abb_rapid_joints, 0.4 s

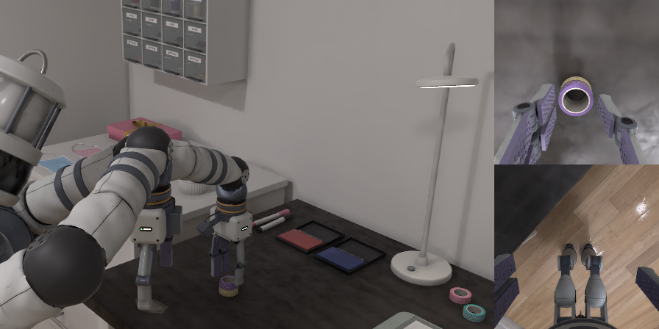R joints 151 9 93 89 125 98 -96, 343 22 218, 0 0 -100, 0 -100 0, 120. L joints 151 -14 -52 92 54 -66 -13, 450 370 50, 0 0 -100, 71 -71 0, 48. Torso joints 352. Camera 504 -892 771, -2 94 -35, 100 3 3
T_ROB_R: MoveAbsJ [151.0,9.0,92.9,89.2,124.6,98.0,-96.5], vmax, fine, tool0;
T_ROB_R: g_MoveTo 120.0;
T_ROB_L: MoveAbsJ [150.6,-14.4,-52.1,91.9,53.9,-65.9,-13.0], vmax, fine, tool0;
T_ROB_L: g_MoveTo 47.9;
Set_torso [352.5];

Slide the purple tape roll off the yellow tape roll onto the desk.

T_ROB_L: MoveAbsJ [149.6,-14.1,-51.2,92.2,54.6,-64.2,-13.6], vmax, fine, tool0;
T_ROB_L: g_MoveTo 46.8;
